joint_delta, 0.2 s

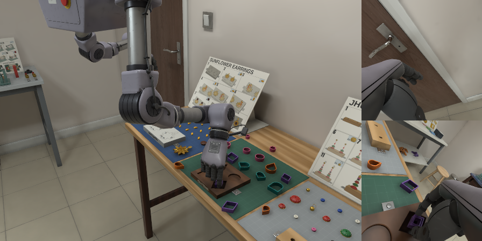R joints -24 15 96 0 -107 157, 130 -427 31, -2 0 -100, -91 -41 2, 8, tips 15 30 125, 22 63 126, 5 43 70, -11 41 62, -27 39 56. L joints 21 19 73 22 -58 -7, 593 425 159, 0 0 -100, -100 0 0, 96, tips 15 12 123, 26 -105 124, 5 -106 125, -16 -106 122, -40 -102 103. Torso joints 631. Base. Camera -482 -837 614, 66 61 -44, 67 -74 -3

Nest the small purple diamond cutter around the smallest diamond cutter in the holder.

R500500500500500500501t500499500i500501500m500500500r500500500l500500500 B500500500
